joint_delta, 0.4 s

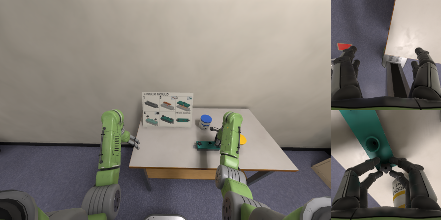R joints 20 24 15 73 122 145 126, 551 -368 57, 0 0 -100, 92 -40 0, 20, tips 19 -20 145, 18 16 146, -18 16 145, -18 -15 145. L joints 8 -22 83 57 110 159 -159, 467 251 138, 0 0 -100, 16 -99 0, 126, tips 18 74 147, 18 -74 147, -18 -74 147, -18 74 147. Torso joints 757. Base. Camera 118 2 761, 74 1 -67, 2 -100 0

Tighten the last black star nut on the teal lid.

R501487532477506493275510t500498501i500507501m500505501r500494501 B500500500
